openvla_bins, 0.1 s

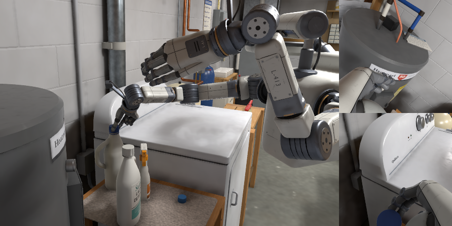R -217 56 1157, -52 79 32, 19 -26 95, 31, tips 15 24 124, 25 70 126, 7 69 125, -10 43 56, -22 42 51. L 2 -113 646, -28 18 94, 93 -20 32, 96, tips 15 12 123, 21 -106 124, 4 -106 125, -13 -107 122, -28 -104 102. Camera 664, 3 -96 -29

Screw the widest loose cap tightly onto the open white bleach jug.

127 127 128 128 128 128 93 128 126 128 129 130 128 128 130 128 128 128 128 128 128 128 128 128 128 128 128 128 255 128 128 128 128 128 128 128 128 128 128 128 128 128 128 128
